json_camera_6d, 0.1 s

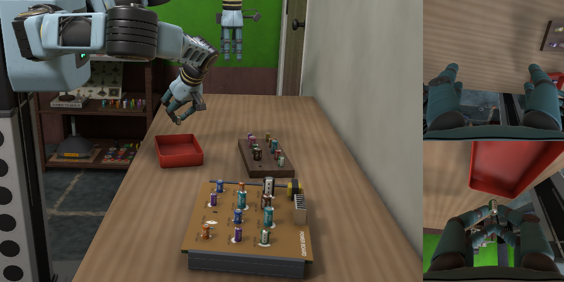R -98 -79 1295, -33 61 72, -83 17 -53, 8, tips 18 -12 129, 19 12 130, -19 5 127, -19 -4 127. L 60 -277 1472, -2 94 35, 8 35 -93, 112, tips 19 66 131, 19 -66 131, -19 -66 131, -19 66 131. Base. Camera 480, 2 -94 -35
{"right": {"position": [-0.098, -0.079, 1.295], "rotation": [0.445, 0.776, -0.446, -0.831, 0.172, -0.529], "gripper": 0.008, "thumb": [0.018, -0.012, 0.129], "index": [0.019, 0.012, 0.130], "middle": [-0.019, 0.005, 0.127], "ring": [-0.019, -0.004, 0.127]}, "left": {"position": [0.060, -0.277, 1.472], "rotation": [0.997, -0.011, 0.083, 0.081, 0.346, -0.935], "gripper": 0.112, "thumb": [0.019, 0.066, 0.131], "index": [0.019, -0.066, 0.131], "middle": [-0.019, -0.066, 0.131], "ring": [-0.019, 0.066, 0.131]}, "base": [0.000, 0.000, 0.000]}

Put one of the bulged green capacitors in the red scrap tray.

{"right": {"position": [-0.098, -0.071, 1.298], "rotation": [0.443, 0.779, -0.443, -0.833, 0.175, -0.525], "gripper": 0.000, "thumb": [0.018, 0.016, 0.112], "index": [0.019, -0.031, 0.095], "middle": [-0.019, -0.028, 0.099], "ring": [-0.019, 0.029, 0.098]}, "left": {"position": [0.060, -0.277, 1.471], "rotation": [0.997, -0.011, 0.082, 0.081, 0.346, -0.935], "gripper": 0.112, "thumb": [0.019, 0.066, 0.131], "index": [0.019, -0.066, 0.131], "middle": [-0.019, -0.066, 0.131], "ring": [-0.019, 0.066, 0.131]}, "base": [0.000, 0.000, 0.000]}
